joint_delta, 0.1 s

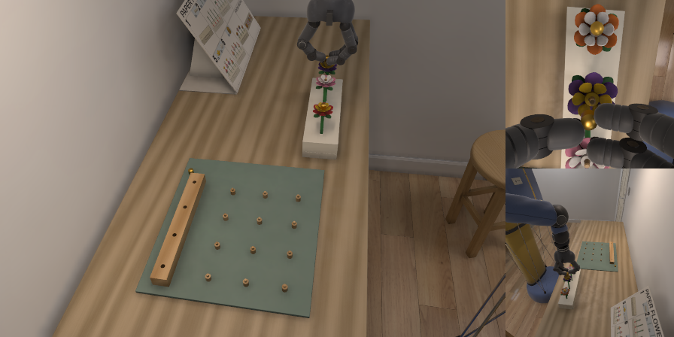R joints 99 58 -118 111 -69 -3 -52, 667 -404 195, -1 0 -100, -98 -22 0, 4, tips 0 -16 158, 15 13 160, -15 9 159. Torso joints 896. Base. Camera 427 574 817, 31 -63 -71, -92 -38 -6

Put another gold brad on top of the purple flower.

R504500495501499504501497t500502499i500498498m500500500 T496 B500500500
